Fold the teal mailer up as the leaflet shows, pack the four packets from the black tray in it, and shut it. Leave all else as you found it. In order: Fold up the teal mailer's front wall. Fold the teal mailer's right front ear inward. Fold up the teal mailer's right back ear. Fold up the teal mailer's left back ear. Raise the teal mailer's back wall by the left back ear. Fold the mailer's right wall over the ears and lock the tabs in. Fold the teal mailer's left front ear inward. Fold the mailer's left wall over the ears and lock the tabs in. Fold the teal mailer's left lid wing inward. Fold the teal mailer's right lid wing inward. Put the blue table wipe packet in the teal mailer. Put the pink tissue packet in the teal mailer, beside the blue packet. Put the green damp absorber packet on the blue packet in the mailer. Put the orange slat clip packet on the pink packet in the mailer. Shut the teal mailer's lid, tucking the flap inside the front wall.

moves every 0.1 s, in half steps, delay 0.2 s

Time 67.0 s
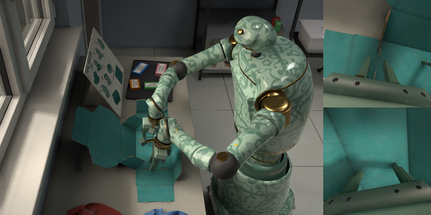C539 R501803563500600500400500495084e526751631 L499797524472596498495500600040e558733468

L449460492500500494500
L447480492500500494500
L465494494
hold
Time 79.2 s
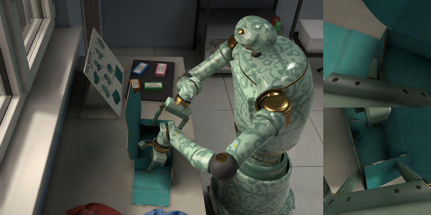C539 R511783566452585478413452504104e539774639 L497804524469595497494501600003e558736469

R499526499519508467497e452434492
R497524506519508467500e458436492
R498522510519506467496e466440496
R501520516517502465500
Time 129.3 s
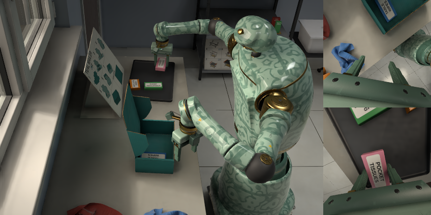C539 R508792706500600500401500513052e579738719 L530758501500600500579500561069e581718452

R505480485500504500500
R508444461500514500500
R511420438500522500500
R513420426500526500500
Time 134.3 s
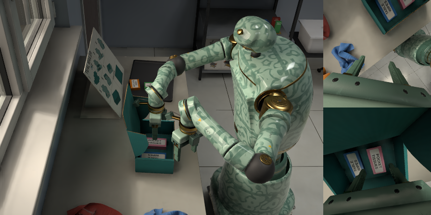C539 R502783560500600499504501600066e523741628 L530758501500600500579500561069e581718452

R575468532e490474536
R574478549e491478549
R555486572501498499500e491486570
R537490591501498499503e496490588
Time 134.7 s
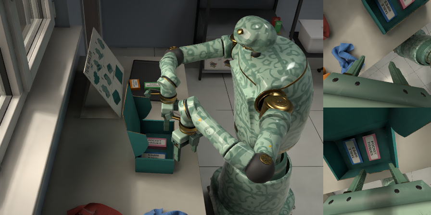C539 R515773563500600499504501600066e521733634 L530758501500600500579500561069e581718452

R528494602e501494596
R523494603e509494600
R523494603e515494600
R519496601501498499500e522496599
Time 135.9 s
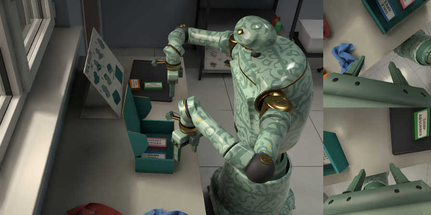C539 R520771618500600500500500600069e534734690 L530758501500600500579500561069e581718452

R460508596503496500500e549508548
R460510596501496501500e549508542
R462520594
R463528590500498500500
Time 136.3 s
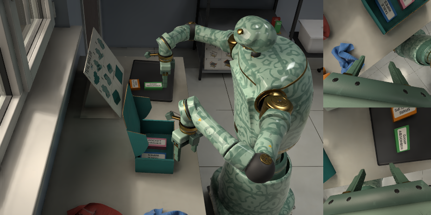C539 R510773641501600500496500600069e546736702 L530758501500600500579500561069e581718452

R463536587
R466538582
R481526553
R493510520
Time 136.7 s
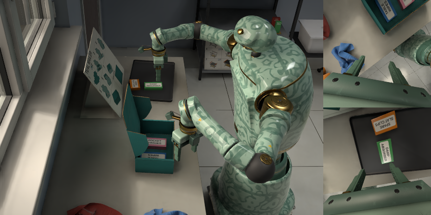C539 R502779660501600499495501600069e555738708 L530758501500600500579500561069e581718452

R499500501501500501500
hold
hold
hold
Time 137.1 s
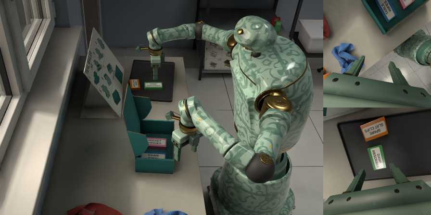C539 R500782667500600500495500600069e557739709 L530758501500600500579500561069e581718452

R497536500
R493570501
R494580503
R499566501
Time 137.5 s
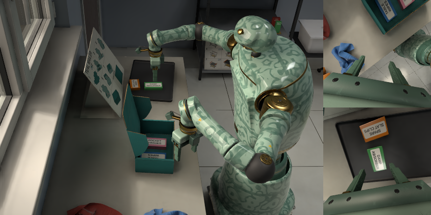C539 R499787667500600500495500600069e557740709 L530758501500600500579500561069e581718452

R501550501
R501536501
R500518500
R501506499
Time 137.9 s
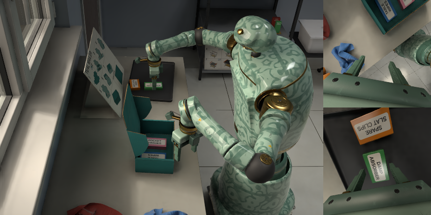C539 R498800668500600500495500600069e558747708 L530758501500600500579500561069e581718452

hold
R501498499500500500496
hold
R500498500500500500496
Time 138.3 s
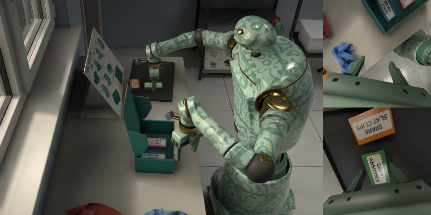C539 R498801668500600500495500600069e559748707 L530758501500600500579500561069e581718452

hold
R500500500500500500496
hold
R503500500500500500496
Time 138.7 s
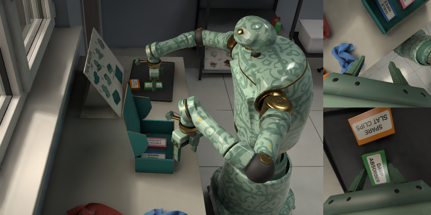C539 R498801668500600500495500600058e558748707 L530758501500600500579500561069e581718452

R503498500
R500498500500500500496
R500498500
R500492500500500500496
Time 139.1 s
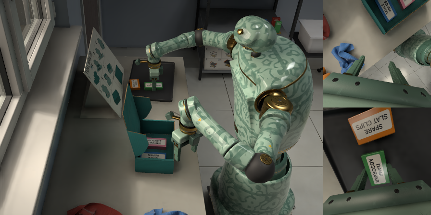C539 R498802668500600500495500600055e559748707 L530758501500600500579500561069e581718452

R501462501500500500505
R500436500
R501448499
R500478500
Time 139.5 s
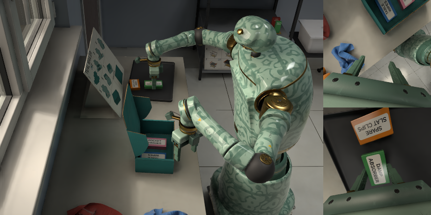C539 R498797668500600500495500600055e558746708 L530758502500600500579500561069e581718452

hold
hold
R511460476
R522424453
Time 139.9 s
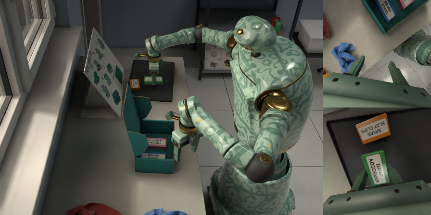C539 R498792668501600500495500600055e557744708 L530758501500600500579500561069e581718452

R528412439501502501500
R532422431
R536448418499502499500e460484474
R541474406499504499500
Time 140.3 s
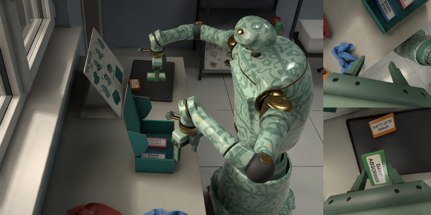C539 R502781660500600500495500600055e554739708 L530758501500600500579500561069e581718452

R546488399
R547490397500504500500
R547488395500504500500
R547488395499504499500e442492436
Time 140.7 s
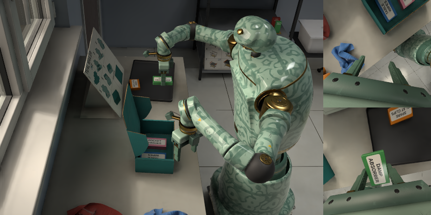C539 R511773639500600500498500600055e545736701 L530758501500600500579500561069e581718452

R547488397499504499500e444494427
R547490397
R546490396499504501500
R542490397e453484407
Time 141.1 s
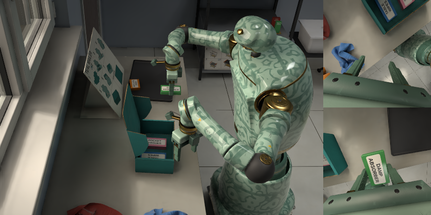C539 R520771617501600501501499600055e533734688 L530758501500600500579500561069e581718452

R526494395497504500500e459492399
R505498393e468498394
R488502392e477504394
R480504391e485508395
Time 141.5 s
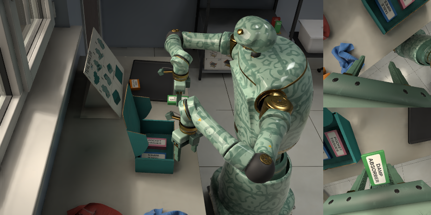C539 R527770598500600501503499600055e523730668 L530758501500600500579500561069e581718452

R475506390499502501500e494510392
R474506391e502510395
R464508395e509514397
R452510400e516516402
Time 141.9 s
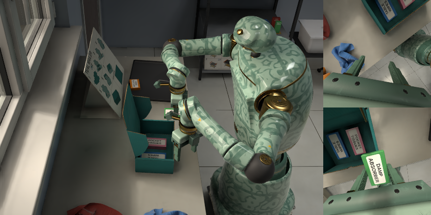C539 R522771573501600501504499600055e519731646 L530758501500600500579500561069e581718452

R442512401e525516399
R442514404
R443524417
R445536434
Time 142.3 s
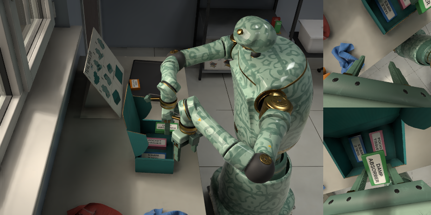C539 R514773554501600501504499600055e523733624 L530758501500600500579500561069e581718452

R452554457
R460568474
R475576488
R489576497
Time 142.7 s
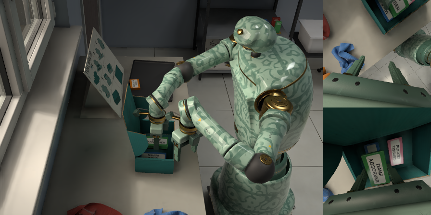C539 R502782539501600501504499600055e531735605 L530758501500600500579500561069e581718452

R497562503
R498544504500500500514
R500522503
hold
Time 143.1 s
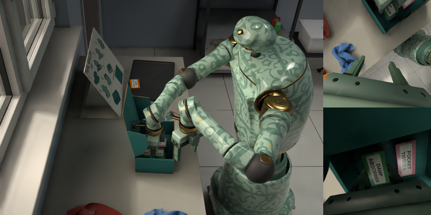C539 R500796538500600500504500600056e535741602 L530758501500600500579500561069e581718452

hold
hold
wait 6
R501458501
R506416503
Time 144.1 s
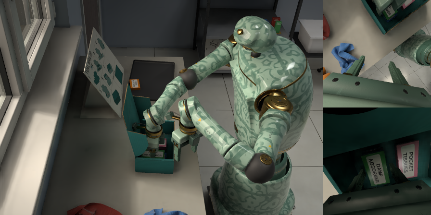C539 R500798538501600500504500600069e535742601 L530758501500600500579500561069e581718452

R517400506
R531410513
R547428531500500500500
R561444552
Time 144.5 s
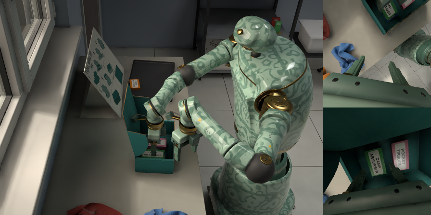C539 R501785539500600500504500600069e532738604 L530758501500600500579500561069e581718452

R563466578
R558482596
R550490603
R548490603502500496504
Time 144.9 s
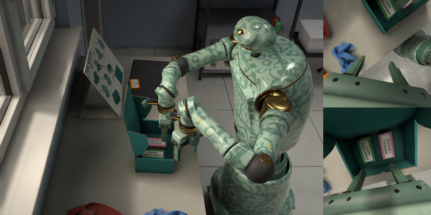C539 R512773549499600499504501600069e525735618 L530758501500600500579500561069e581718452

R540490607502498496500
R532492606503496497504e494492600
R526492606e502498601
R525492605501498499503e509496600
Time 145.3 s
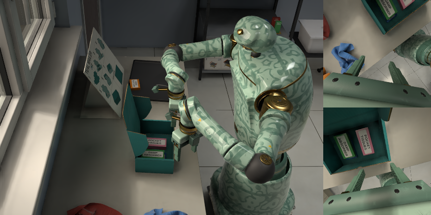C539 R521771570499600499504501600073e520733641 L530758501500600500579500561069e581718452

R521494606501498499500e516494601
R514496604503496497503e524498600
R483500597503494497500e530506595
R455504590501494499500e534514585
